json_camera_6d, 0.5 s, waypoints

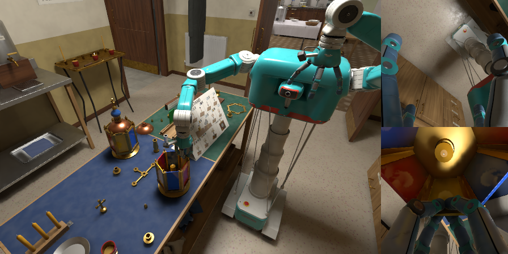R -31 136 938, 1 81 59, 21 -58 79, 2, tips 0 -8 123, 9 0 123, 0 8 123, -9 0 123. L 409 -135 653, 1 80 60, -86 -30 41, 126, tips 0 73 123, 73 0 123, 0 -73 123, -73 0 123. Base. Camera 1645, -1 -80 -60
{"right": {"position": [-0.031, 0.136, 0.938], "rotation": [-0.978, -0.117, 0.175, 0.210, -0.577, 0.789], "gripper": 0.002, "thumb": [0.000, -0.008, 0.123], "index": [0.009, 0.000, 0.123], "middle": [0.000, 0.008, 0.123], "ring": [-0.009, 0.000, 0.123]}, "left": {"position": [0.409, -0.135, 0.653], "rotation": [-0.510, 0.520, -0.685, -0.860, -0.302, 0.410], "gripper": 0.126, "thumb": [0.000, 0.073, 0.123], "index": [0.073, 0.000, 0.123], "middle": [0.000, -0.073, 0.123], "ring": [-0.073, 0.000, 0.123]}, "base": [0.000, 0.000, 0.000]}

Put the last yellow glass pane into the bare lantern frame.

{"right": {"position": [-0.030, 0.143, 0.942], "rotation": [-0.978, -0.117, 0.174, 0.209, -0.576, 0.790], "gripper": 0.000, "thumb": [0.000, -0.009, 0.123], "index": [0.008, 0.000, 0.123], "middle": [0.000, 0.007, 0.123], "ring": [-0.008, 0.000, 0.123]}, "left": {"position": [0.409, -0.135, 0.653], "rotation": [-0.510, 0.521, -0.685, -0.860, -0.302, 0.410], "gripper": 0.126, "thumb": [0.000, 0.073, 0.123], "index": [0.073, 0.000, 0.123], "middle": [0.000, -0.073, 0.123], "ring": [-0.073, 0.000, 0.123]}, "base": [0.000, 0.000, 0.000]}
